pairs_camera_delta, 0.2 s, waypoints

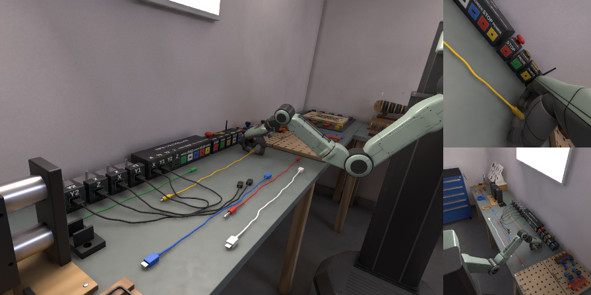R 146 27 1266, -1 84 54, -83 -31 47, 12, tips 22 34 128, 24 78 130, 8 52 90, -13 49 80. Base. Camera 425, 9 -94 -33

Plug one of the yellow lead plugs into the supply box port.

position x=+0 y=+3 z=+1 rotation rx=+0.0 ry=+0.0 rz=-0.2 grip=-6 thumb thumb_x=+0 thumb_y=+3 thumb_z=+0 index index_x=+0 index_y=-5 index_z=+0 middle middle_x=+0 middle_y=+0 middle_z=+0 ring ring_x=+0 ring_y=+0 ring_z=+0 | base forward=+0 left=+0 turn_left=+0.0
